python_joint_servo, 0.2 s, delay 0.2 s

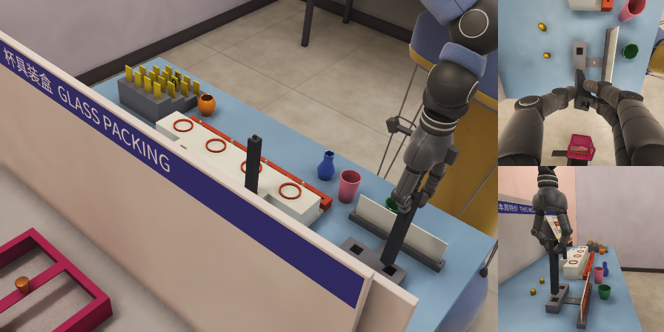R joints 117 -7 -112 97 -62 24 2, 626 265 235, 0 -1 -100, -97 -22 1, 12, tips 0 -19 175, 15 13 176, -15 18 178. Torso joints 693. Base. Camera 1329 681 942, -45 -61 -65, -83 56 6
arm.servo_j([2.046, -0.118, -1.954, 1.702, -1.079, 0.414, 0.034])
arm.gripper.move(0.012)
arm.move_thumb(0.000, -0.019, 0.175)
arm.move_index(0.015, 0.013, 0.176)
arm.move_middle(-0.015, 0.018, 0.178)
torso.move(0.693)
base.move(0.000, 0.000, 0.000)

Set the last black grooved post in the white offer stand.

arm.servo_j([2.065, 0.030, -1.947, 1.799, -1.115, 0.407, 0.208])
arm.gripper.move(0.000)
arm.move_thumb(0.000, -0.007, 0.171)
arm.move_index(0.015, 0.011, 0.176)
arm.move_middle(-0.015, 0.005, 0.173)
torso.move(0.695)
